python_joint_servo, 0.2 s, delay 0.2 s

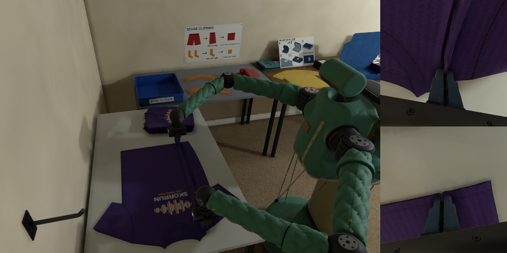R joints 90 40 -98 87 -90 81 -53, 880 -219 15, 0 0 -100, -98 -19 0, 4. L joints 91 62 -100 104 88 -81 -37, 759 398 15, 0 0 -100, -98 -19 0, 4. Torso joints 537. Base. Camera 857 1110 1068, -4 -82 -57, -100 4 0
right.servo_j([1.571, 0.693, -1.714, 1.523, -1.572, 1.419, -0.932])
right.gripper.move(0.004)
left.servo_j([1.595, 1.076, -1.746, 1.812, 1.538, -1.408, -0.640])
left.gripper.move(0.004)
torso.move(0.537)
base.move(0.000, 0.000, 0.000)

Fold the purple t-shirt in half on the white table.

right.servo_j([1.593, 0.691, -1.702, 1.517, -1.555, 1.447, -0.938])
right.gripper.move(0.002)
left.servo_j([1.638, 1.074, -1.757, 1.807, 1.564, -1.429, -0.646])
left.gripper.move(0.001)
torso.move(0.533)
